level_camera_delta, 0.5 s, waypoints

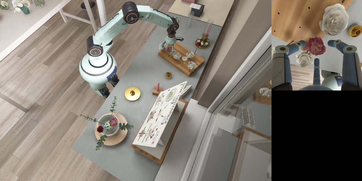R 220 1091 1032, 1 100 0, -67 0 -74, 70, tips 0 -43 146, 38 21 146, -37 22 146. Base. Camera 1236, -6 87 50, 100 7 0

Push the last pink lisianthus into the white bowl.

R500527500500500500480t500510498i488493498m512493498
